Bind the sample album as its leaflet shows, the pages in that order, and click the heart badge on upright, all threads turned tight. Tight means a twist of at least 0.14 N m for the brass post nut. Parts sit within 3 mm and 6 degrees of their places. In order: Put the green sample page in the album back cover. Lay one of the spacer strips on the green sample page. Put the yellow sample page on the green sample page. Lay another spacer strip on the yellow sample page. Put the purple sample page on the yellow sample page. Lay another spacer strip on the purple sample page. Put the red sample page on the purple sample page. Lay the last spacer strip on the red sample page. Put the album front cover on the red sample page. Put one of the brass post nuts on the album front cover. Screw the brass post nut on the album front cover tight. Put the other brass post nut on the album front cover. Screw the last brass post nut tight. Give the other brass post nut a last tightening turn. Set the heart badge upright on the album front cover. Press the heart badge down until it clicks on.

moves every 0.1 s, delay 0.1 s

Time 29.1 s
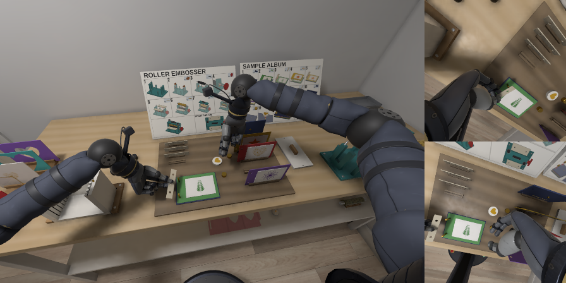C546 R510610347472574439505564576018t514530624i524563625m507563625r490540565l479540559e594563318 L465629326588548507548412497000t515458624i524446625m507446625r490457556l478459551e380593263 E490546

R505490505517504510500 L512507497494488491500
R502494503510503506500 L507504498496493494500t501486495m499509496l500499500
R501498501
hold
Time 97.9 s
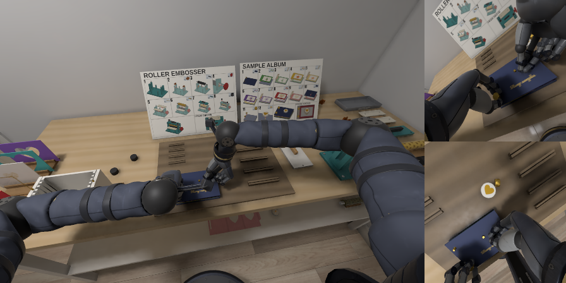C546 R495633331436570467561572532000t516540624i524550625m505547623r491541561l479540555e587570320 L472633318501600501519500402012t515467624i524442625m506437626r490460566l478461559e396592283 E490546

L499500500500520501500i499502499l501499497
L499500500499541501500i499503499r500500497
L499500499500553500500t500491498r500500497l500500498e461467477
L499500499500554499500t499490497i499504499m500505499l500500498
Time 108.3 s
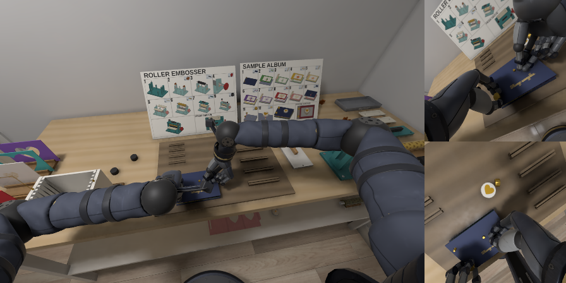C546 R495633331436570467562572532000t516540624i524550625m505546623r491541561l479540555e587570320 L472633318501600500516500401014t515468624i524441625m506438626r490460565l479461559e396594281 E490546

Lt500494498i499502499l501500497
Li500503499r500500497l500500498
Lr500500497l500500498
Rt501503499 L500500500500513501500l500499498
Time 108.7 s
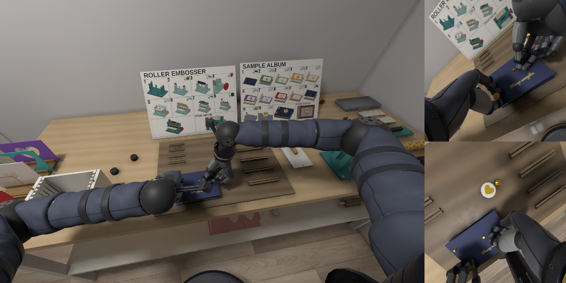C546 R495633331436570467561572532000t516540624i524550625m505546623r491541561l479540555e587570320 L472633318501600499516499401013t515468624i524441625m506439626r491460561l479461556e396593281 E490546

L499501499501537501500r499499498l500499498e469477485
L499501497501552500500
L498500497500555500500t499493498m500504498r500499498l500499499
L499500498499552500500t499493498i499503499m500505498r500499498l500499499e473464487
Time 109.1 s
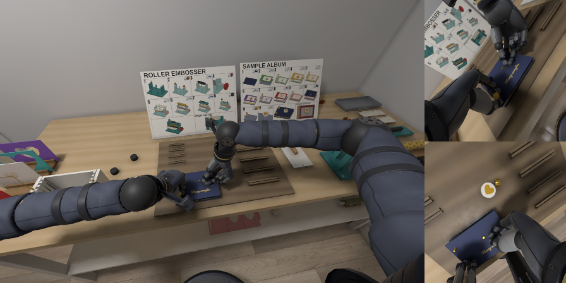C546 R495633331436570467562572532000t516540624i524550625m505546623r491541561l479540555e587570320 L472633318498600500453500412012t516467624i524441625m506438626r490459559l478459554e383583274 E490546

L499500499499547499500m500507498l500499498e484462497
L499500499499542499500r500499498e493457507
L499500499499539499500e501453515
L498500501500536499500r500499498l500500499e507463516
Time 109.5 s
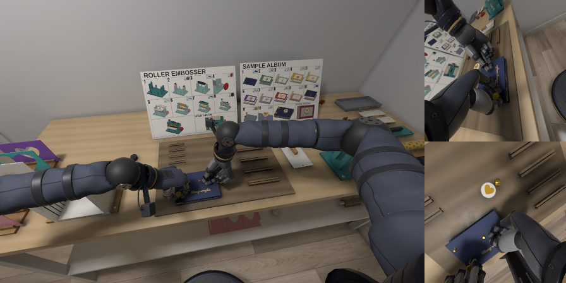C546 R495633331436570467561572532000t516540624i524550625m505546623r491541561l479540555e587570320 L472633317499600500409499458012t515467624i523442625m507438626r490458557l478458552e380565277 E490546

Rt500504499 L498500502500534500500
L499500501499533500500
L499500500499537500500
L499500501499544500500t497493498m499506497
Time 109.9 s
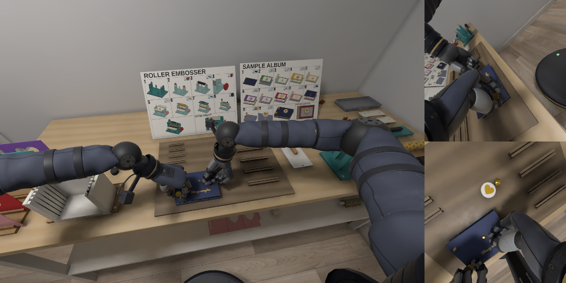C546 R495633331436569467561572532000t516541624i524550625m505546623r491541561l479540555e587570320 L471633318499600501400499507012t516467624i523442625m507438626r490457556l478458551e384563282 E490546

L500500501499550500500
L500500501499555500500e536508530
L500500501499559500500
L501499501499561501500e546498531
